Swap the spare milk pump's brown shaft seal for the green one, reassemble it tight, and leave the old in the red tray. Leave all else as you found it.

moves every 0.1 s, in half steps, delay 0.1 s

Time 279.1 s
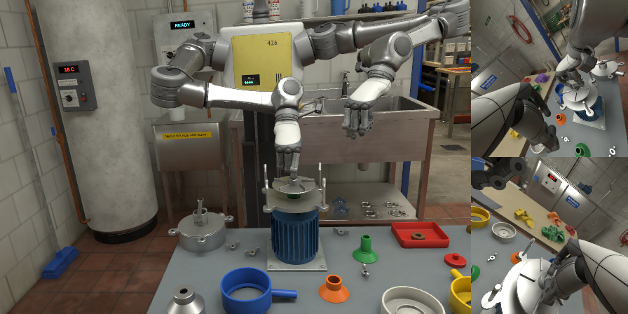C519 R532589462500600499483499402003t518538622i519564623m507549567r489547560e448529502 L574564463500600501577500564009t517467622i518431624m507453580r489457572e661497533

R498500502500482500500i500501500
R498498502502444500500t500498500i500502500e454478504
R498498502502404500500t500497500i500503500
R496498500500380500500t500498500i500503500e419452514
R496498502500376498500i499503500
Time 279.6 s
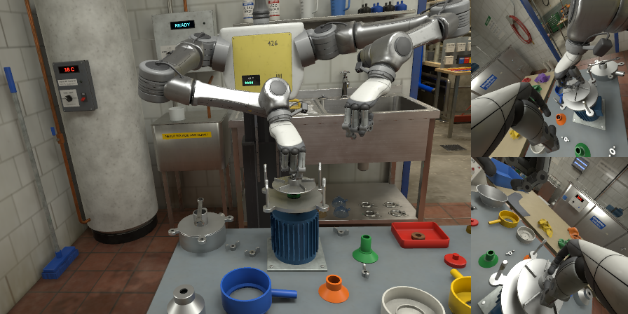C519 R532589462499600500530500405006t517535622i519566623m507549567r489547560e440525503 L574564463500600501577500564009t517467622i518431624m507453580r489457572e661497533

R496498502502388498500
R500500502502398498500e501402492
R500500502502412498500
R498496498500428498500t500499500i500502501m500499506r500498505e553400487
R498496496500440498500t500502500i500498500m500498512r500497511e539464490
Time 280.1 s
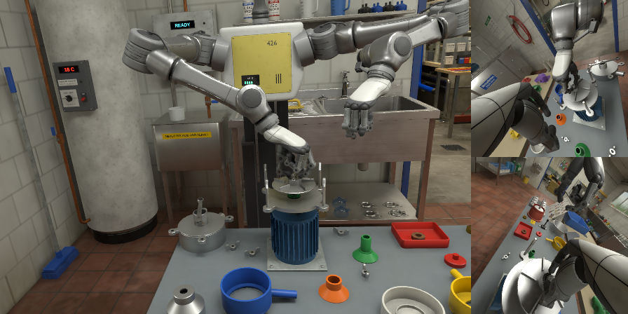C519 R532590462499600500594501465007t517535621i518569623m507549568r489547560e435503503 L574564463500600501577500564009t517467622i518431624m507453580r489457572e662497533

R498496500500444500500t500506499i501494498m500499507r500498507
R498498504502442500500t500509498i501491497m500500499r500500499
R499498506502424500500t500497501i500501501m500500502r500500503
R503498506502404500500t499494501m500500502r500499504e557588489
R503498506502390502500t499493501i499504502
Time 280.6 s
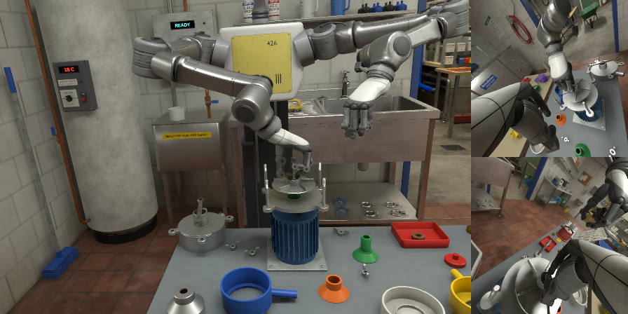C519 R532589462500600499597500523004t517536622i519566623m507547576r489544569e440508502 L573564463500600501577500564009t517467622i518431624m507453580r489457572e661497533

R503498506502382502500t499498500m499500502e629546486
R501498506500376502500
R499498506500376502500t500501500i500499500m500500502e665514500
R497498506500406504500t500501500m500500502
R497498506500454504500
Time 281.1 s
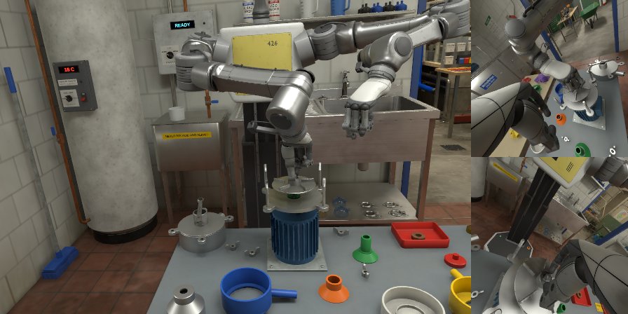C519 R533589462502600499530500595009t517533622i518569624m507547579r489543571e468519499 L574564463500600501577500564009t517467622i518431624m507453580r489457572e661497533

R494498505
hold
hold
R498498504500500502500
R498498504t500502500i500497500
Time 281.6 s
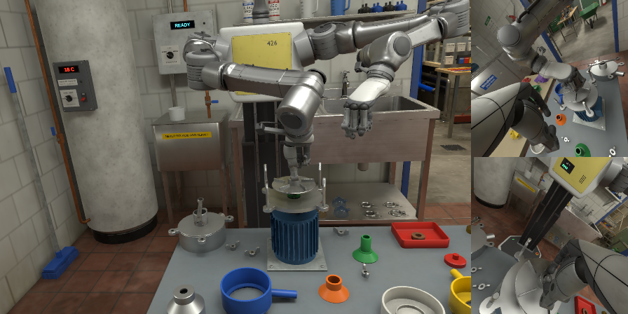C519 R533589462500600500520500598008t517533622i518569624m507547580r489543571e476519500 L573564463500600501577500564009t517467622i518431624m507453580r489457572e661497533

Rt501505500i501494500
R496498502500502500500
R496498502500504500500t501505500i500499499
R496498502500506500500t500501500i500496498
R496498502498508500500t500505498i501492496m500500498r500500498
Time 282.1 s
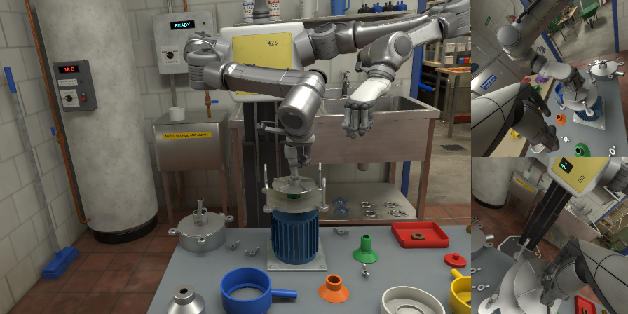C519 R533589462500600500521500598004t517537623i518567625m507547580r489543571e477519500 L574564463500600501577500564009t517467622i518431624m507453580r489457572e661497533

R496498502498520500500t500508497i502488495m500500496r500500497
R494498503498560500500t500508497i502487495r500500497e437500492
R494498501500600500500t500508497i502487494m500500497r500500497
R492498499500622498500t500509497i502488495m500500497r500500497e362486503
R490498501500622498500t500509497m500500497r500500497e370470510
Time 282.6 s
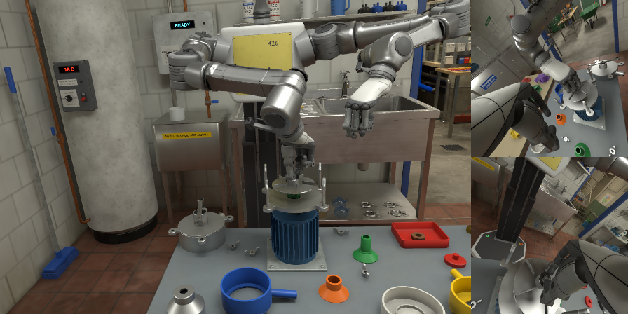C519 R533589462498600499565502576002t518537622i518565624m507547576r489543567e463518499 L574564463500600501577500564009t517467622i518431624m507453580r489457572e661497533

R490498505498614498500t500509497m500500497r500501497e391456514
R492500505498606498500t500508497m500500497r500501497e423434513 Le498502496
R495500507498590496500t500508497m500500497r500501497e459420510
R497500506500570496500t500508497m500500497r500501497e498412504
R495500507500554496500t500508497i502488494m500501497
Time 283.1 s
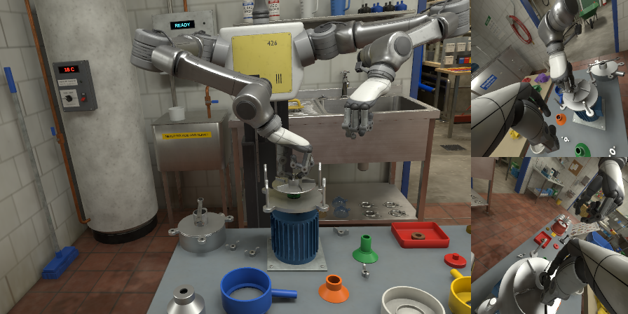C519 R532589461498600499600502495002t518538622i518566625m507547571r489545562e440503502 L574564463500600501577500564009t517467622i518431624m507453580r489457572e661497533

R495500509500548498500t500508498r500501499e502462504
R497500512500546500500t500508497m500501498r500502499e466538505
R497502512500560500500t500508497m500501499e437614510 Le497506494
R495502511500586498500t500508497
R495502509498610498500t500508498
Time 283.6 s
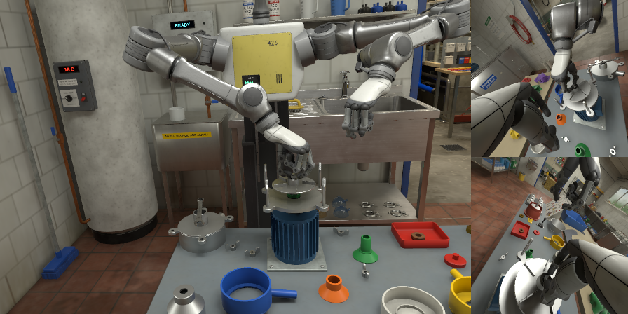C519 R532589462498600500586502449004t518538621i518567625m507548568r489547560e435502503 L573564463500600501577500564009t517467622i518431624m507453580r489457572e661497533

R497502506498622498500t500507498e526596500
R501500508498624498500t500507499
R503500508498624500500t500507498e589552483
R505500508498606500500t500507498e591538485
R505500508498562502500t500508498
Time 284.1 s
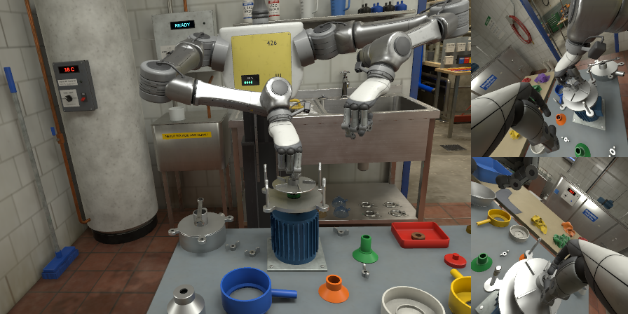C519 R531589462500600500498500400003t518538622i518566625m507549568r489547560e441524503 L573564463500600501577500564009t517467622i518431624m507453580r489457572e662497533

R503500506t500508498
Rt500508498
Rt500508497
Rt500507497
Rt500507497
Rt500507498
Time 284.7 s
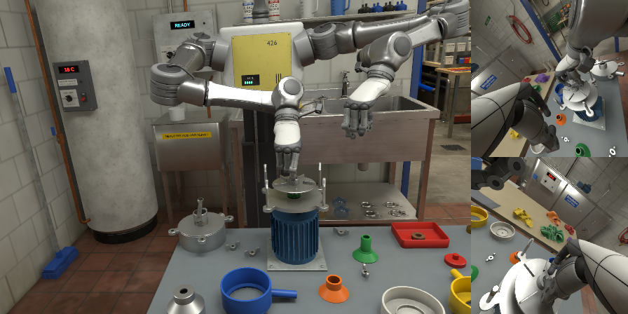C519 R531589462499600500481499402004t518538622i518567625m507549568r489547560e449527502 L573564463500600501577500564009t517467622i518431624m507453580r489457572e661497533

Rt500507498
Rt500507498
Rt500507498
Rt499507498
Rt499507498
Rt499507498
Rt499507498
Rt499507498i503487493
Rt499507498
Rt499507498
Rt499507498
Rt499507498
Rt499507498
Rt499507498
Rt499507498
Rt500503499i501494497
R501500506500498500500t500499500i500501500
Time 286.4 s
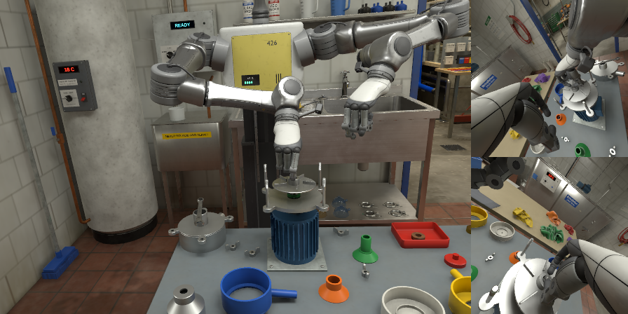C519 R531589462499600500481499402004t518538622i519567625m507549568r489547560e449527502 L574564463500600501577500564009t517467622i518431624m507453580r489457572e662497533

R500500504500496500500
R500500504500496500500t500499500
R498500502500494498500t500499500i500501500
R498498502500490498500t500498500
R496498502500460500500i500502500
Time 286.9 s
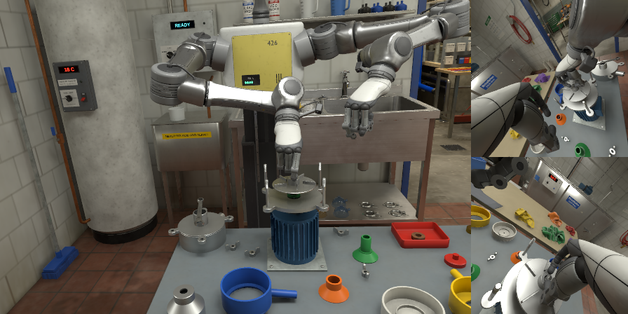C519 R532589462499600499484499401006t517536622i519568625m507549568r489547560e448527502 L574564463500600501577500564009t517467622i518431624m507453580r489457572e662497533

R498498502500418500500i500501499m500499502r500499502e438470508
R496498500502388500500t500499500m500499506r500498505
R496498500502376500500i500499499m500499507r500499505e431448513
R498496500502382498500t500498501m500499506r500498505
R500498502502396498500m500500504r500499504e488416499
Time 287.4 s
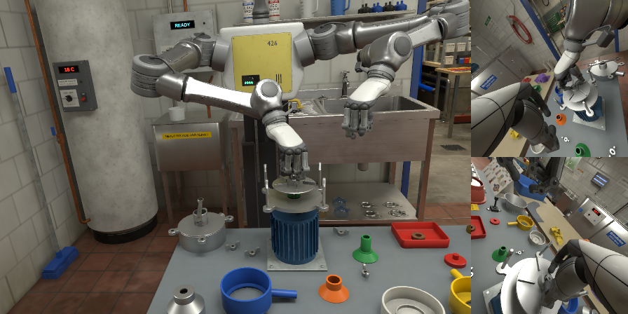C519 R532590462498600500552501415007t517535621i519570624m507547573r489545564e434519504 L573564463500600501577500564009t517467622i518431624m507453580r489457572e661498533

R500498502502408498500i499499500
R498498500502422498500
R496496496500436498500e547436489
R498496498500444498500
R500498504502446498500m500500501
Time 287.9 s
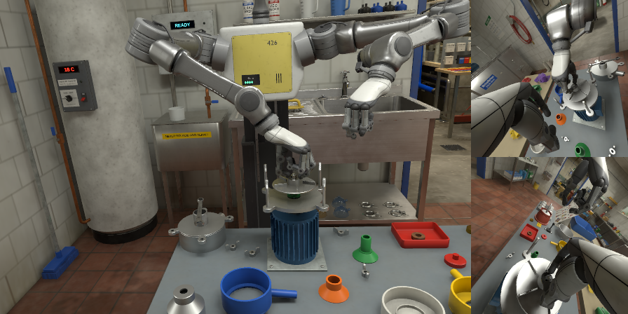C519 R532589462498600499597502475008t517534622i518569624m507547577r489544568e439497503 L574564463500600501577500564009t517467622i518431624m507453580r489457572e662497533

R498498504502436500500
R498498504500414500500r500499501e537586490
R501498506502394500500
R505498506502384502500r500500501
R503500506502378502500e646538488
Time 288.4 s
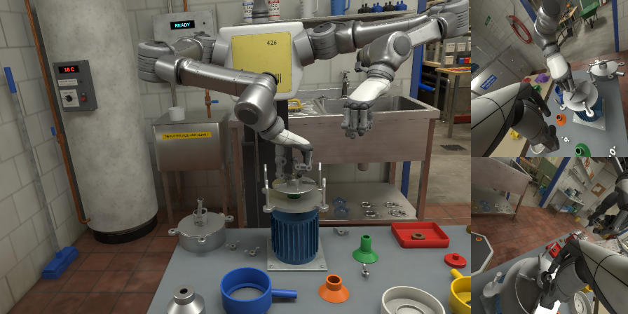C519 R532589462500600499592501540009t517533622i518570625m507547578r489543569e445513501 L573564463500600500577500564009t517467622i518431624m507453580r489457572e662497533

R501498506500376502500m500500501
R499498506500386502500r500500501
R499498506500428504500m500500501
hold
hold
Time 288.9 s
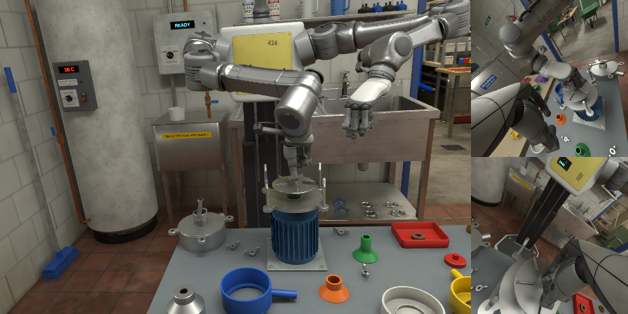C519 R533589462501600500521500598008t517533622i518569624m507547578r489544570e475519500 L574564463500600501577500564009t517467622i518431624m507453580r489457572e661497533

hold
R496498502
Ri500499499m500500502r500500501
Rt501503500i501495499
R498498502500502500500t501505500
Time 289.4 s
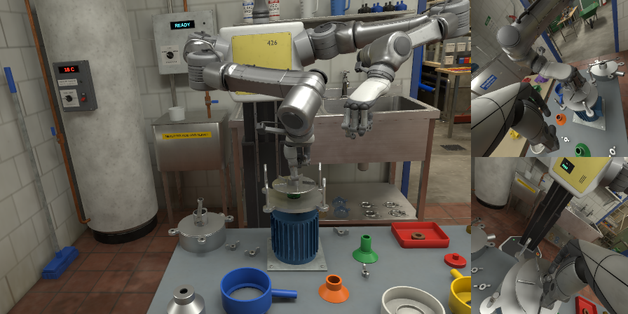C519 R533589462500600500519500598008t517533622i518569624m507547579r489544571e477519500 L574564463500600501577500564009t517467622i518431624m507453580r489457572e661497533

R496498502500504500500i500499500
R496498502500504500500t501505500
R496498502500506500500t500501499i500496498
R496498504500510500500t500504498i501492497m500500498r500500498
R496498504498538500500t500507497i502488495m500500496r500500497e459496496
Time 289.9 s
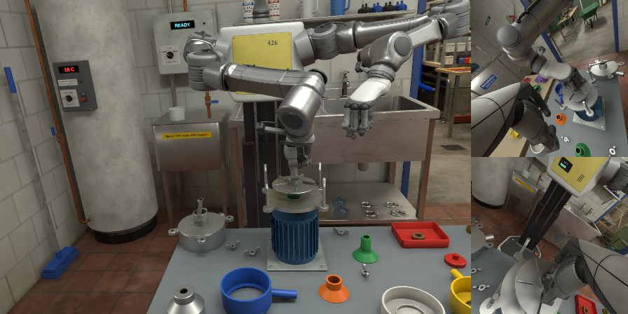C519 R533589462499600500522500597004t518538622i518569624m507547580r489544571e477519500 L574564463500600501577500564009t517467622i518431624m507453580r489457572e661497533

R494498501498582500500t500509497i502488495r500500497
R492498501498614498500t500509497m500500497r500500497e367488497
R490498501500624496500t501509497m500500497r500500497e358478508
R490498503500620496500t500509497m500500497r500500497e377460514
R492498503500610496500t500509497m500500497r500500497e409446515 Le498498496
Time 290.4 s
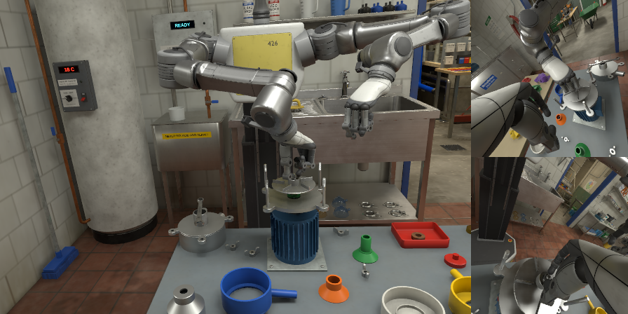C519 R533589462498600499580502560003t518538622i518567624m507547575r489544567e452515500 L574564463500600501577500564009t517467622i518431624m507453580r489457572e661498533

R496498502498598498500t500508497m500500497r500501497
R496498502498578498500t500508498m500500497r500501497
R498498504498558496500t500508498m500500497r500501497e512414503
R496498504498548498500t500508497m500501497r500501498e526424502
R497498508500544498500t500508497e498472504
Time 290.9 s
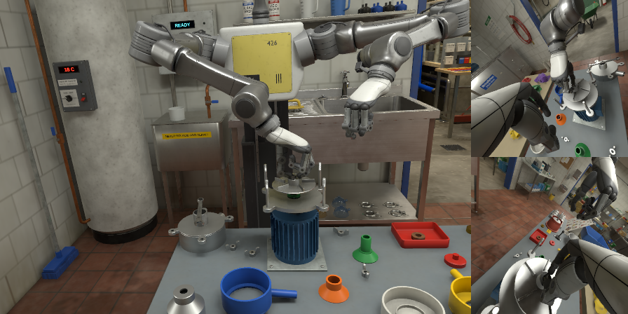C519 R532589461499600500599501486002t518538622i518566624m507547570r489545562e441496502 L574564463500600501577500564009t517467622i518431624m507453580r489457572e661497533

R497500512500544498500t500508497m500501498r500501499e462550504
R497502512500560498500t500509497m500501499e433618508
R497500506500588498500t501509497i501494498 Le497512494
R496500504498610498500t500508498
R500500504496620498500t500507498i501492497
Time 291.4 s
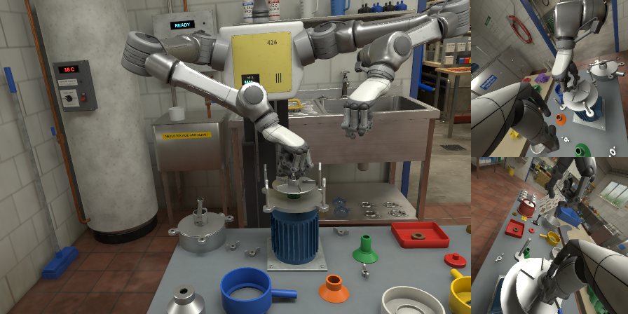C519 R531589462499600501579502439000t518540621i519563622m507549568r489546560e432508504 L573564463500600501577500564009t517467622i518431624m507453580r489457572e662497533

R502502504496624500500t500507498e565568488
R500502504498626500500t500507498
R500502504498602500500t500508498e587536486
R500502504498556502500t500508498i501494497
Rt500507498
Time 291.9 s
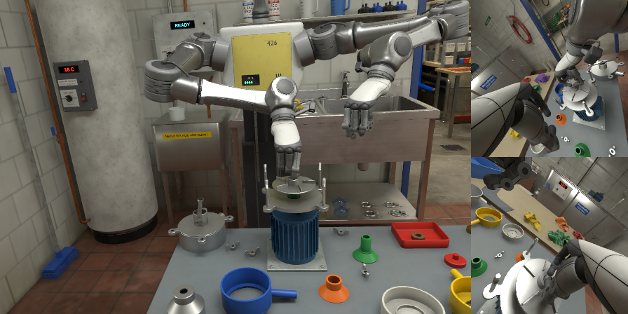C519 R531589462501600500489500401000t518539622i519563623m507549568r489546560e446525502 L574564463500600501577500564009t517467622i518431624m507453580r489457572e662498533

hold
R498502502500500500500t500504499i501497499m500500502r500500501
Rt500502499i500498499m500500501
Rt500501500i500499500m500500499r500500499
R500502502500498500500t500499500i500501500m500500499r500500499
R500500502500496500500i500501500
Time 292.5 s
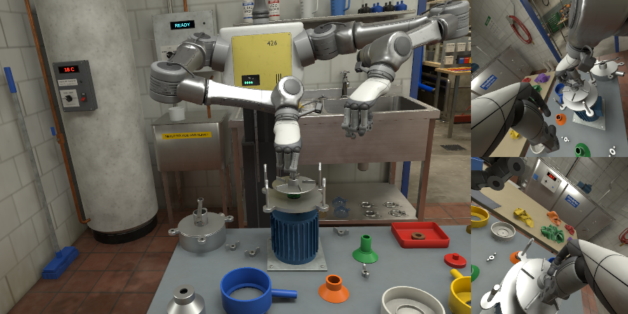C519 R532589462500600500481500402001t518539621i519563623m507549568r489546561e449525502 L574564463500600501577500564009t517467622i518431624m507453580r489457572e662498533

R498500502500494500500t500499500i500501500
R498500502500490500500t500499500i500501500
R498500502500468500500t500497500i500503500
R498498502500428500500e441478510
R496498500500394500500
